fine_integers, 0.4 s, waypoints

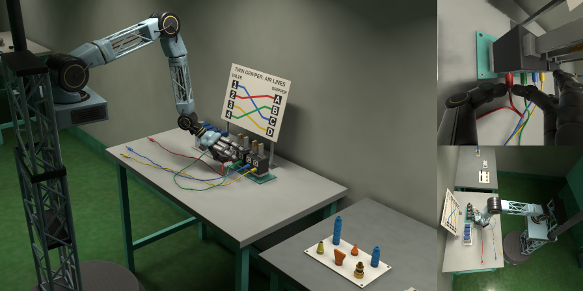R 748 -131 62, 49 -58 -65, -1 -75 66, 8, tips 0 -18 158, 30 94 177, 0 13 161, -30 95 177. Base. Camera -447 -1943 1116, 48 77 -41, 85 -53 0
74833,-13145,6239,23523,2230,6192,779,0,-1783,15841,3034,9446,17650,0,1326,16131,-3034,9472,17659,0,0,0

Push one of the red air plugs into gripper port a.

76011,-13043,6358,23487,2179,6262,0,0,-10,14685,3034,9492,17640,0,-1413,14217,-3034,9458,17669,76,0,5
